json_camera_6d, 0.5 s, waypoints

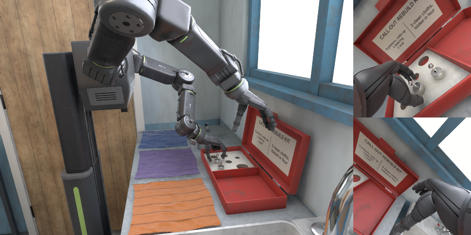R 217 28 677, 5 96 29, 99 -7 8, 81, tips 13 -10 103, 18 89 104, 3 90 105, -11 90 102, -24 88 86. L 176 174 1020, 26 92 30, -96 28 -2, 42, tips 12 -9 105, 20 -64 105, 5 -64 105, -8 -34 55, -18 -33 50. Base. Camera 514, -5 -96 -28
{"right": {"position": [0.217, 0.028, 0.677], "rotation": [-0.097, -0.281, 0.955, 0.994, -0.072, 0.080], "gripper": 0.081, "thumb": [0.013, -0.010, 0.103], "index": [0.018, 0.089, 0.104], "middle": [0.003, 0.090, 0.105], "ring": [-0.011, 0.090, 0.102], "little": [-0.024, 0.088, 0.086]}, "left": {"position": [0.176, 0.174, 1.020], "rotation": [0.102, 0.279, -0.955, -0.961, 0.277, -0.022], "gripper": 0.042, "thumb": [0.012, -0.009, 0.105], "index": [0.020, -0.064, 0.105], "middle": [0.005, -0.064, 0.105], "ring": [-0.008, -0.034, 0.055], "little": [-0.018, -0.033, 0.050]}, "base": [0.000, 0.000, 0.000]}

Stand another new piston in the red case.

{"right": {"position": [0.217, 0.027, 0.678], "rotation": [-0.097, -0.280, 0.955, 0.994, -0.073, 0.079], "gripper": 0.081, "thumb": [0.013, -0.010, 0.103], "index": [0.018, 0.089, 0.104], "middle": [0.003, 0.090, 0.105], "ring": [-0.011, 0.090, 0.102], "little": [-0.024, 0.088, 0.086]}, "left": {"position": [0.171, 0.117, 1.038], "rotation": [0.101, 0.280, -0.955, -0.962, 0.270, -0.023], "gripper": 0.037, "thumb": [0.012, -0.014, 0.105], "index": [0.020, -0.064, 0.105], "middle": [0.005, -0.065, 0.105], "ring": [-0.008, -0.034, 0.055], "little": [-0.018, -0.033, 0.050]}, "base": [-0.001, 0.001, 0.000]}
